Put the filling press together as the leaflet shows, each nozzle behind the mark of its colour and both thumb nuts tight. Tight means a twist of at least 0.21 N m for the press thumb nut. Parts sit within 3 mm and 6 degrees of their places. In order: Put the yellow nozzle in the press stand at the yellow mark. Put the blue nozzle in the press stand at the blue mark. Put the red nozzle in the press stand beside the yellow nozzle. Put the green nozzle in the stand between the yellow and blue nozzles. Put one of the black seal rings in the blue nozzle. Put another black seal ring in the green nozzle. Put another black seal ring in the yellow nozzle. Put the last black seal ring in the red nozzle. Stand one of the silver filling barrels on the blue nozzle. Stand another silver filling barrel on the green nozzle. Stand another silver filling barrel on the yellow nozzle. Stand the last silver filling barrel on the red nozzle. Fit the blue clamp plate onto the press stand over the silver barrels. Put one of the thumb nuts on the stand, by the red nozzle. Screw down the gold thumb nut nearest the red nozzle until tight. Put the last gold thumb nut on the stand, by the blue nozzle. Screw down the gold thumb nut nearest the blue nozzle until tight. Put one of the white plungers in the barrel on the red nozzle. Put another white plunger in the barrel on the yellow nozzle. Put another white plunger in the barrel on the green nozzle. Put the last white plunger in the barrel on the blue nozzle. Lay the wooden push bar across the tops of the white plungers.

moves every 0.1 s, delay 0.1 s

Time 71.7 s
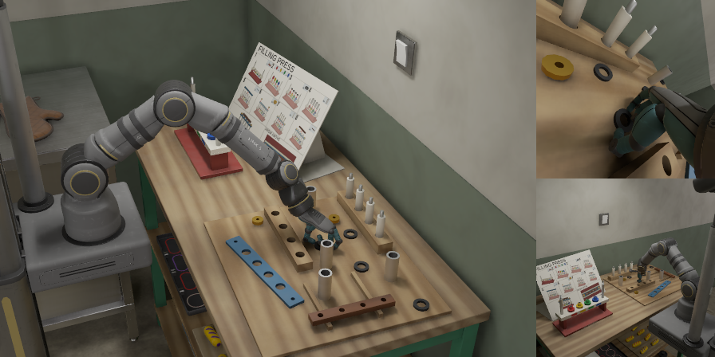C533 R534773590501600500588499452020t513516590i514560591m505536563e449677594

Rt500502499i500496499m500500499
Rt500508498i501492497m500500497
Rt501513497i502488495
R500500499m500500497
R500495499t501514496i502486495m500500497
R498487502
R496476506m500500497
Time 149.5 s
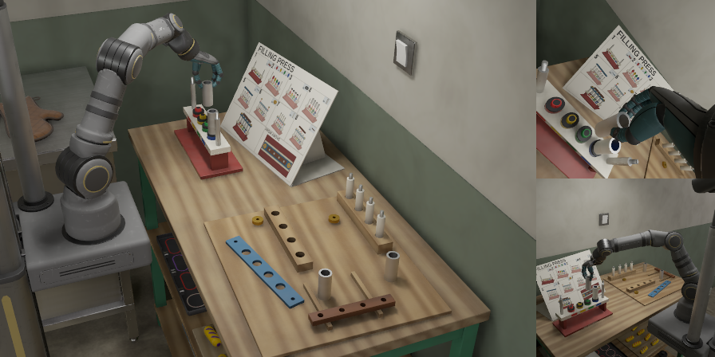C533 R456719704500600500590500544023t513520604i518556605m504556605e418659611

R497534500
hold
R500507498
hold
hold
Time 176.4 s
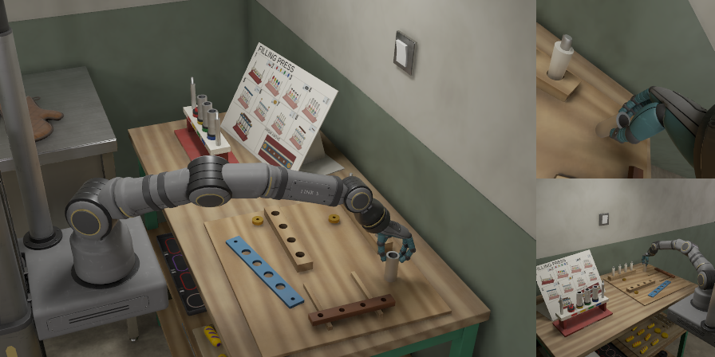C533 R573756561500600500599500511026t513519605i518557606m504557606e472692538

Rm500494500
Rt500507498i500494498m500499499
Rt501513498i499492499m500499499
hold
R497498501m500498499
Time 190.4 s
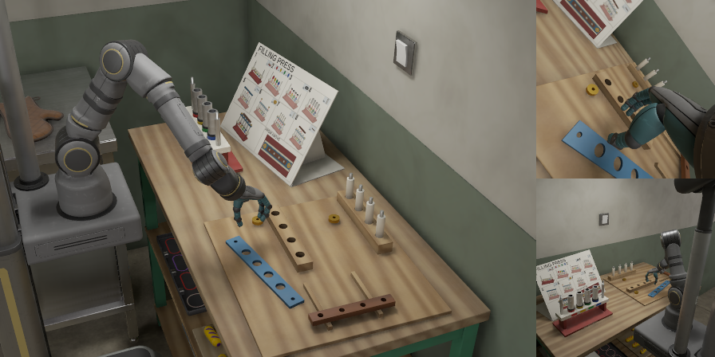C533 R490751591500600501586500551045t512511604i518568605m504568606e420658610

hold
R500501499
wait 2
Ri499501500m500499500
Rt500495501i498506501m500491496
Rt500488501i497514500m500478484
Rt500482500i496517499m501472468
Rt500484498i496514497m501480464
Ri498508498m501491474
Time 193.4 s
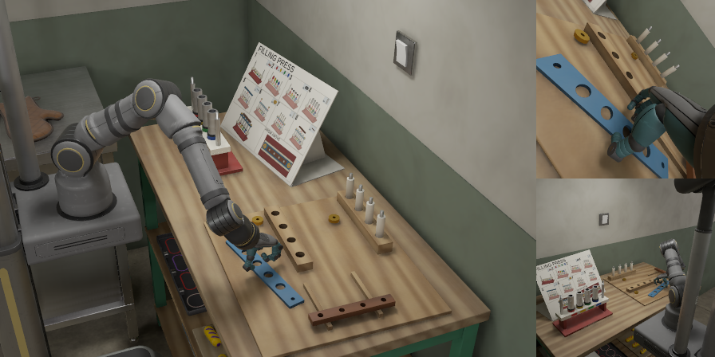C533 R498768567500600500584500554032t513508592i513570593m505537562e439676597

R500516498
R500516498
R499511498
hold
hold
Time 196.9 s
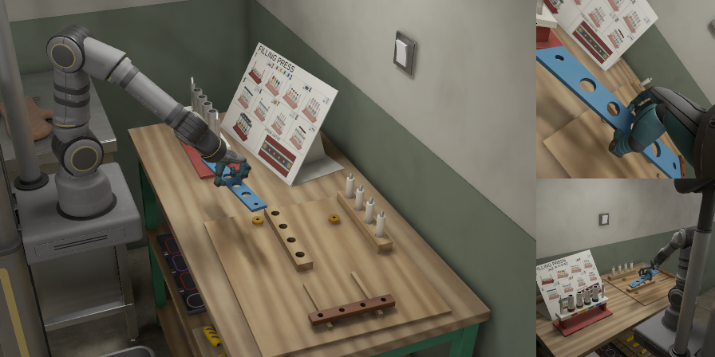C533 R477736614500600500588500548023t513515591i514562592m505538552e389648603

R476476557501503500500
R476478557
R476479557501503500500
R477479557
R477480558501503500500
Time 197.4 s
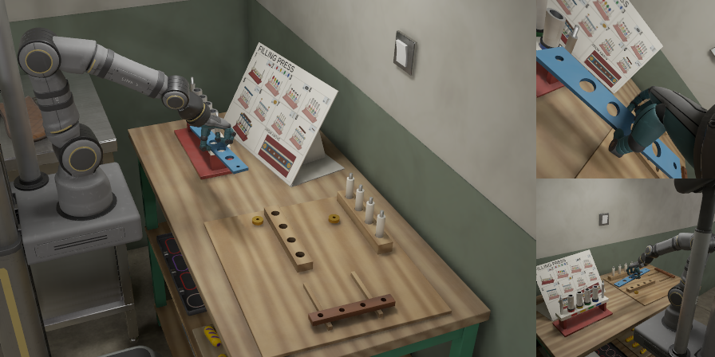C533 R467726640500600500589500545023t513515591i514562592m505538552e375649601

R478481559
R479482560501503500500
R480483561
R482485562501503501500
R484488563
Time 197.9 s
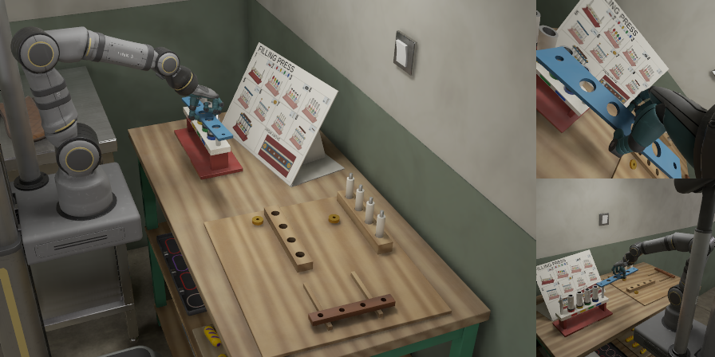C533 R458718666501600500591500542023t513515591i514562592m505538552e374649607

R487490563501503500500
R490493564501503500500
R494496565
R496500563501502500500
R497503560502502500500
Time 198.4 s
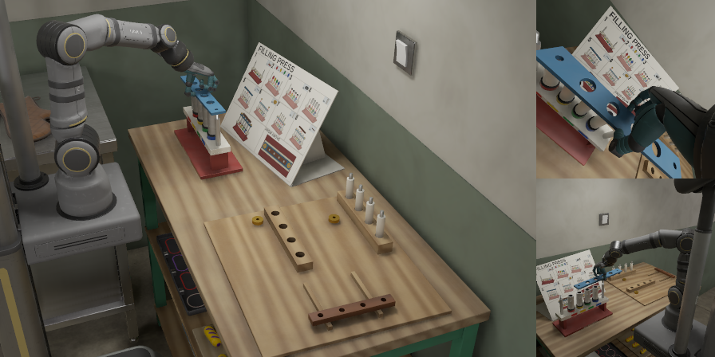C533 R454716695500600499592501539023t513515591i514562592m505538552e391649615

R498509550
R498517536501502499500
R499520520
R498514508
hold
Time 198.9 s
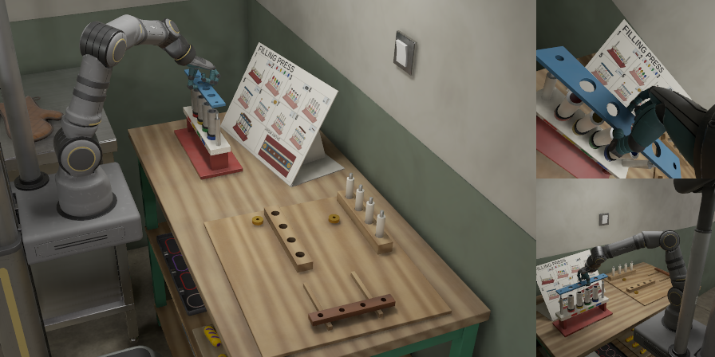C533 R454722710500600500593500536023t513515591i514562592m505538552e407654623

hold
R499500497
hold
hold
hold
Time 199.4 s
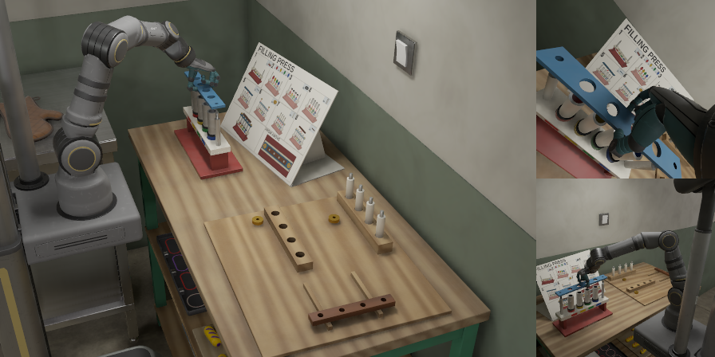C533 R454722711500600500593500536023t513515591i514562592m505538552e407654624

R499499497
R499498496
hold
hold
hold
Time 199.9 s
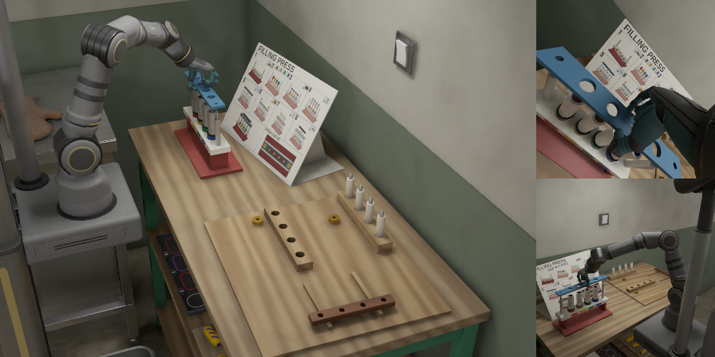C533 R454722710500600500593500536023t513515591i514562592m505538552e407653623

R500502498502500501500
R500504497504500502500
R500506497
R499506497
R499504498
R499503498
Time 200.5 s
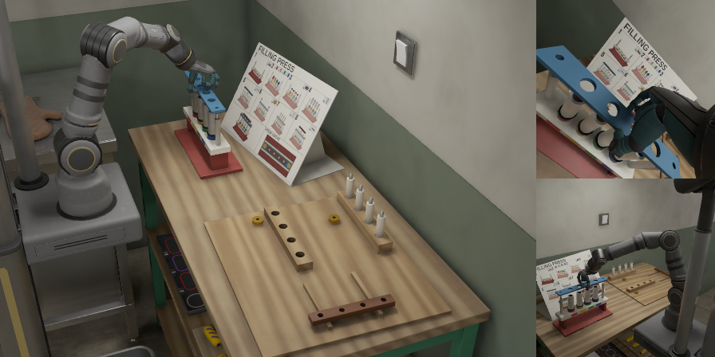C533 R454724710499600504593500536023t513515591i514562592m505538552e407653623

R499502498
R499502497
R499503497
R499503497
R499502498
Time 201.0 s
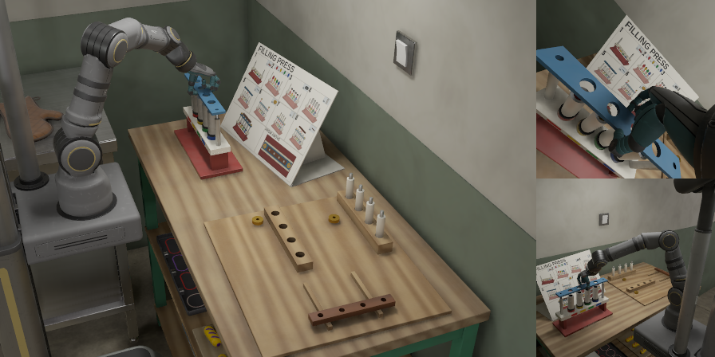C533 R454726710499600503593500536023t513515591i514562592m505538552e407654623

hold
hold
hold
R499502497
R499504497
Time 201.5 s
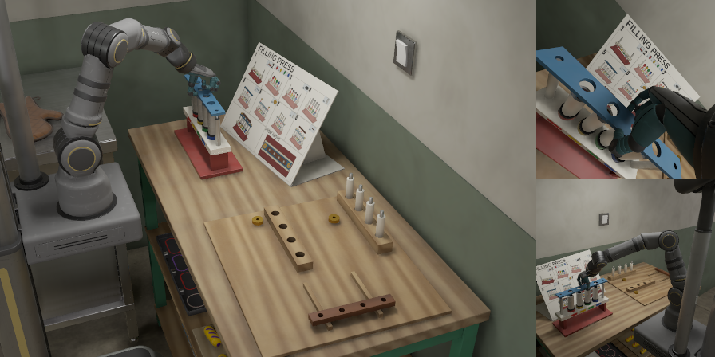C533 R454726710499600503593500536023t513515591i514562592m505538552e407654623

R499507498
R500508498
R500508498
R500507497
hold
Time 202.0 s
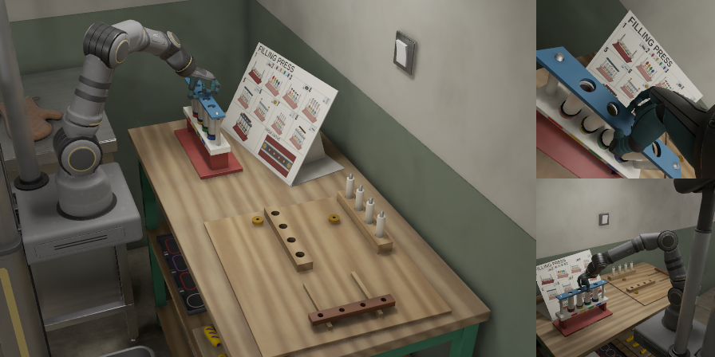C533 R454729710499600503593500536023t513515591i514562592m505538552e408654624

R499502498
R499500498500500500500
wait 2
R499500498t502511497i502489496
Rt500504499i500496499
Rt500499500i500501500
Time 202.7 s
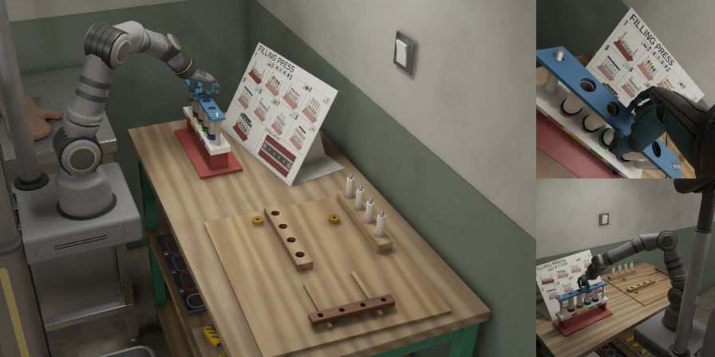C533 R454731710499600503593500536023t513515591i514562592m505538552e408654624

hold
Rt499498500i500502500
Rt499497500i499502500
Rt499494500i499506499m500500502
Rt500494502i499506501m500499505
Rt500497501m500498506
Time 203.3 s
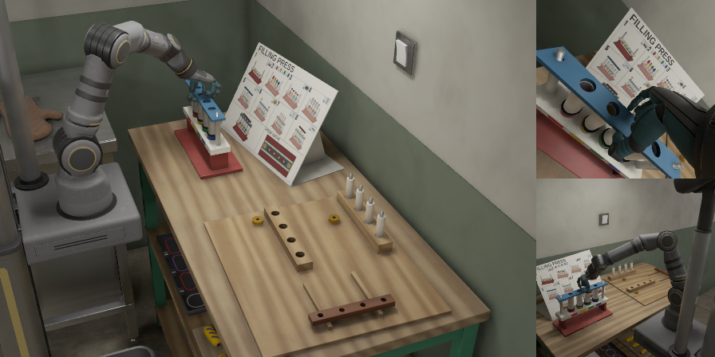C533 R454730710499600503593500536032t512508592i513569592m505537554e408654624

Ri500502501m500499506
R499498497m500500505
R499489497
R501479493500498500500
R507475480500492500500m500500501
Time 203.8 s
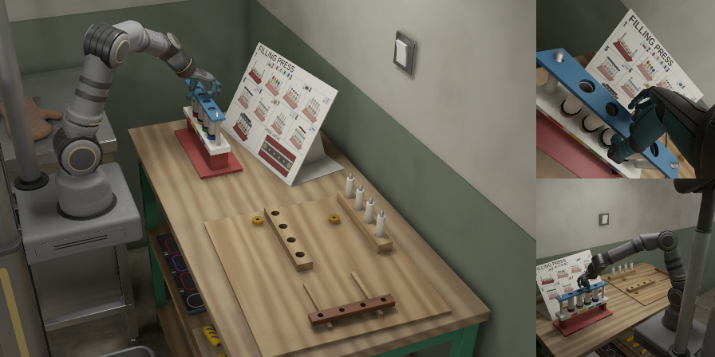C533 R454728710499600503593500537033t512507592i513571593m505536562e407654623

R514478464500486500500
R519486451500480500500
R521493443499478500500
R522499441499477500500
R522501440499477499500
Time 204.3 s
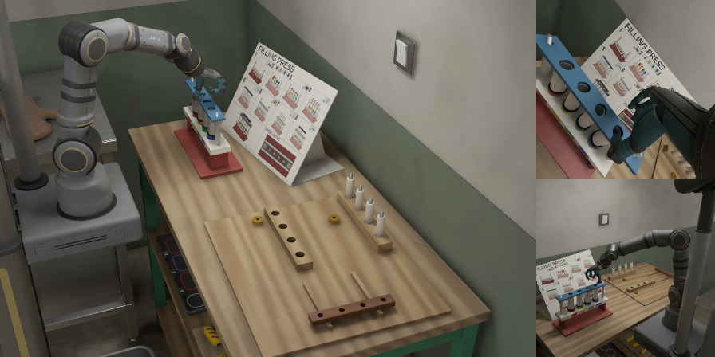C533 R461722691498600502580501560033t512507592i513571593m505536562e395649614

R523502441500477499500
R523501441501476499500
R523501441501476499500
R523502441501475499500
R523505441500475499500
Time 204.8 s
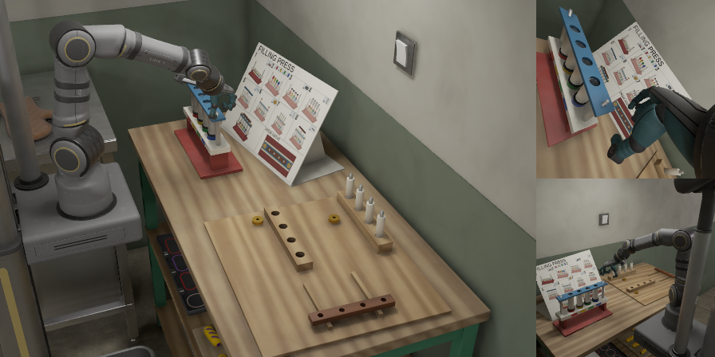C533 R472723667499600502556499583033t512507592i513571593m505536562e393649611

R523508441500476500500
R522512442500476499500e536508476
R522516443500476499500
R521522445500476499500
R520529449499477500500
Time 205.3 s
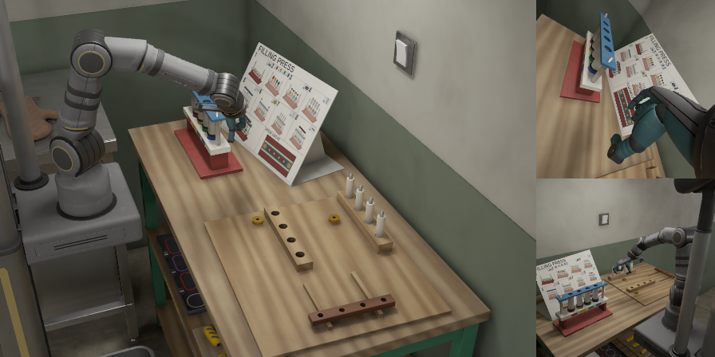C533 R482728643499600502523499597033t512507592i513571593m505536562e408652601

R517538455499477500500
R515546462499478499500
R510550473500483499500
R506550483500490499500
R502537491
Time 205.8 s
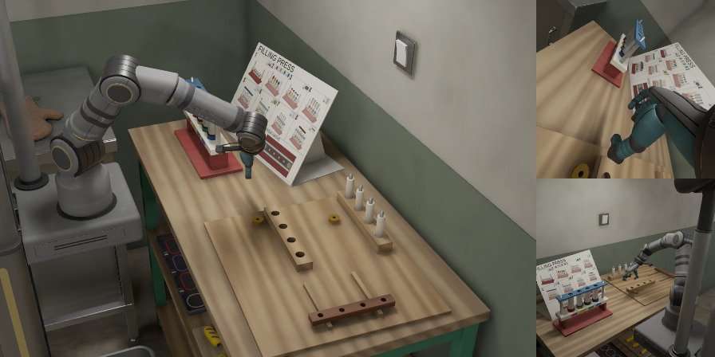C533 R488746629499600501495499600033t512507592i513571593m505536562e424664590

hold
hold
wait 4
R500501499
R500501500
hold
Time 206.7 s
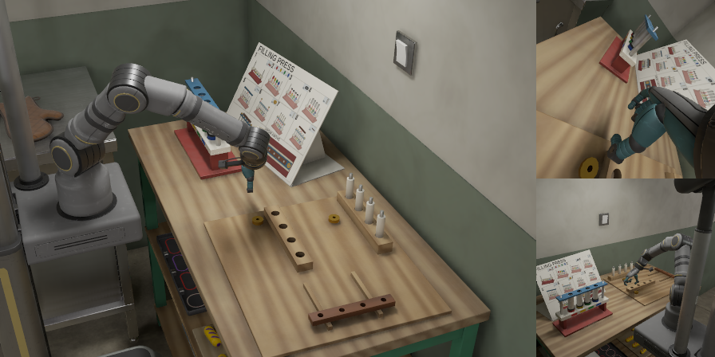C533 R488751628500600501494499600033t512507592i513571593m505536562e426665589

hold
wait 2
Rt501500502i500502503m500500503
Rt501495508i501508509m499503517
Rt503488511i503514511m498520535
Rt500484508i504515507m499540537
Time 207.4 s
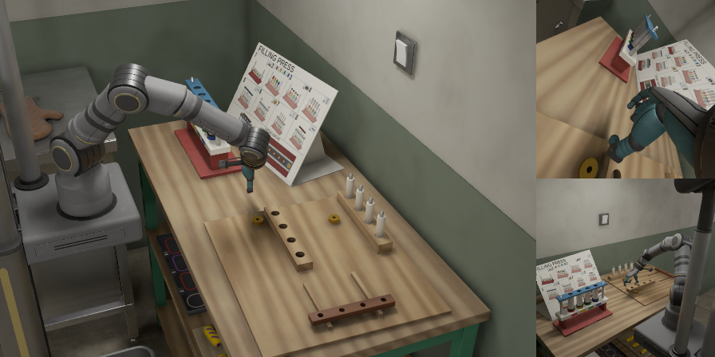C533 R488751629500600501494499600044t514502600i513580601m504539580e426665589

Rt501488503i504507503m499549525
Rt499494500m500532509
Rt499497500i501501501m500517501
Ri501502500m500508500
Rm500505500
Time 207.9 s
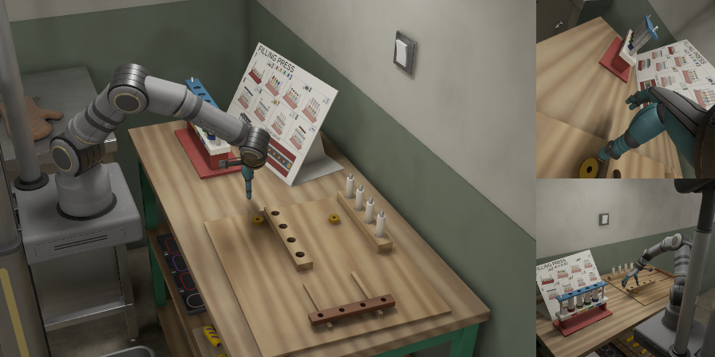C533 R488751629500600501494499600081t513490603i517589604m503587605e426665589

hold
R500501498t500501501i500499501m500499500
R503507490500496500500t500506501i500493501m500493500
R508515479500491500500t500511501i500488501m500488500
R512523470500487500500t500512501i500489500m500488500
R513526466500486500500m500488500
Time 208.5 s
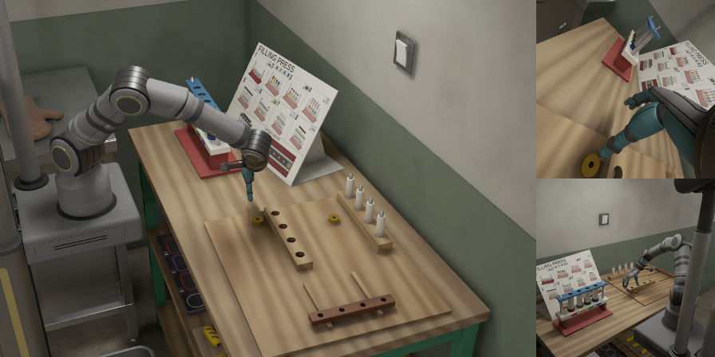C533 R490754625499600500488499599072t513496604i518579607m503581605e430670587

R512525469499487500500t500507500i500493499m500489500
R510523475499490500500i500496500m500495500
R506517484499493499500t500503498i500495500m500496500
Rt500503500i500499500m500499500
Rt500505500i500494499m500495499
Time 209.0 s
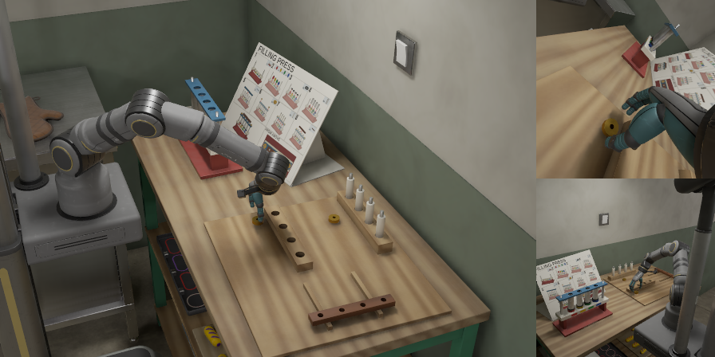C533 R494763614500600500472500596051t513506604i518571605m504569605e436679584

R500501498500500500500t500503500i500497500m500499500
Rt500503500i500497500m500498500
Rt501513499i500492500m500496500
R500502499t500501500i500501500m500501500
R499507499t500499500i500502500
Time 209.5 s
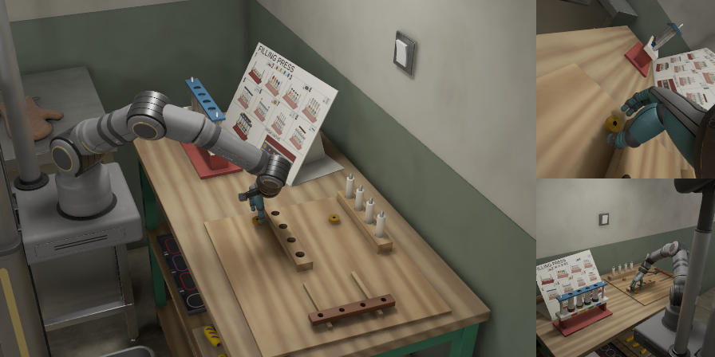C533 R494764614500600500472500596037t513515605i518563605m504565605e437679584

R499511500
R499514500m500501500
R500513499
R500509499
hold
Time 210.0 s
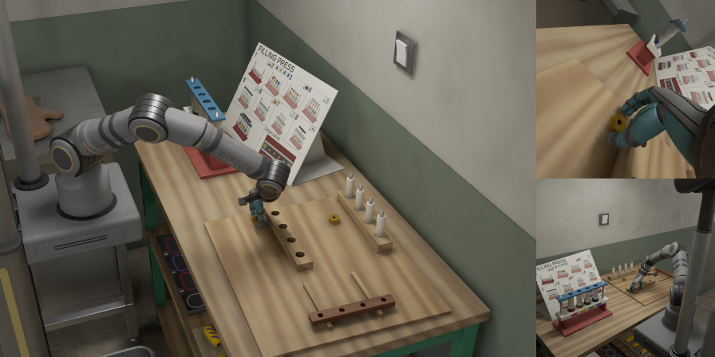C533 R494768614500600500472500596043t513511605i518567605m504568605e438682583

hold
hold
Rt500501500i500499500m500499500
Rt500505500i500495500m500495500
hold
Rt500505500i500495500m500495500
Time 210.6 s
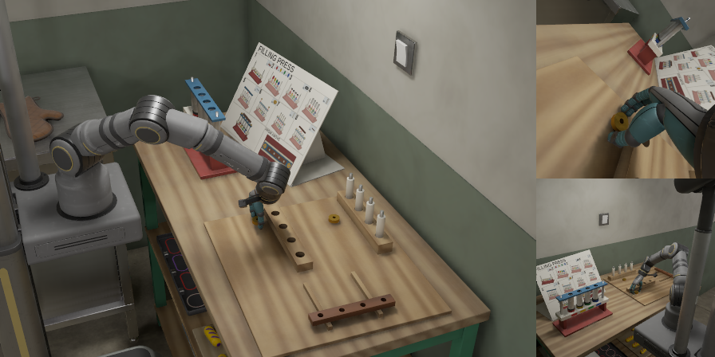C533 R494769614500600500472500596037t513515605i518564605m504564605e438682583

Rt500505500i500495500m500495500
Rt500505500i500496500m500495500
Rt500504500i500496500m500495500
Rt500505500i500496500m500495500
Rt500505500i500496500m500495500
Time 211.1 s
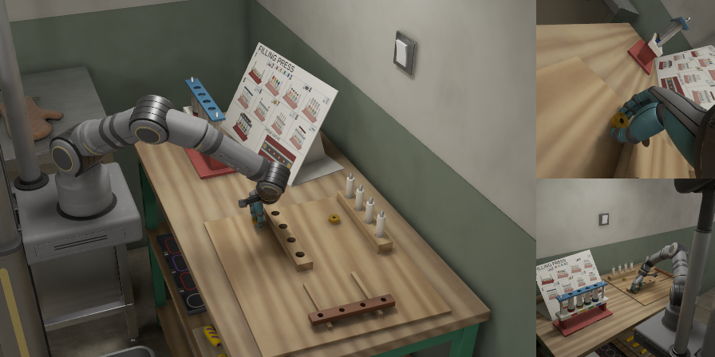C533 R494769614500600500472500596025t513520605i518558605m504557605e438682583

Rt500500499i500501500m500495500
Rt500504499i500498500m500500499
Rt500509498i500495499m500499499
Rt500511498i500494499
R499494500t500509498m500498499
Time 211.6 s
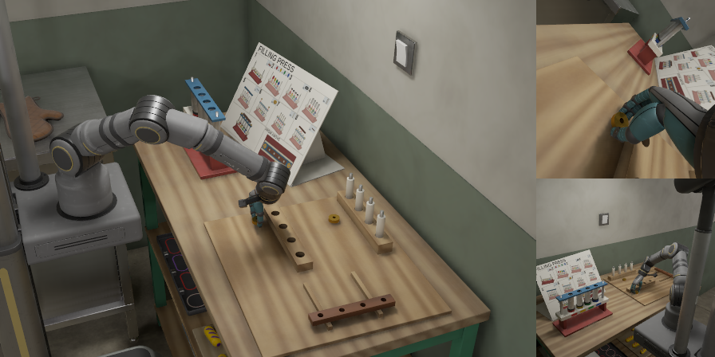C533 R494769614500600500472500596023t513521605i518557606m503556605e438682583

R499484502t501509498m500497499
R497472511500502500500
R495463522500503500500i499494498
R492459535500504500500
R490458544501505500500
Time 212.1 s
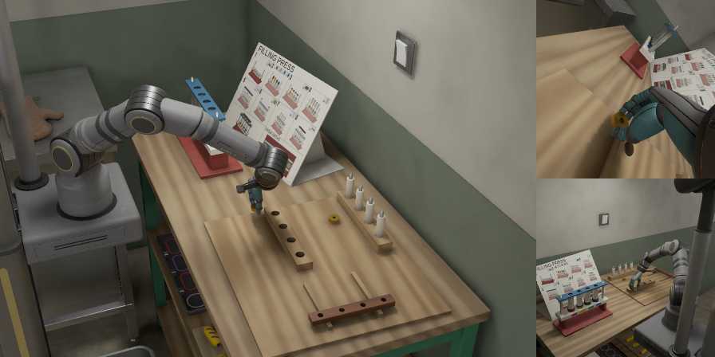C533 R493757621500600499475501597022t513522604i518557605m503556605e434674587

R488459550501505501500t501509498m500497499
R487460552501506501500i500493499
R488460552500506500500t501510498
R488460552500506500500m500496499
R487460552500505500500t501511497i500493498
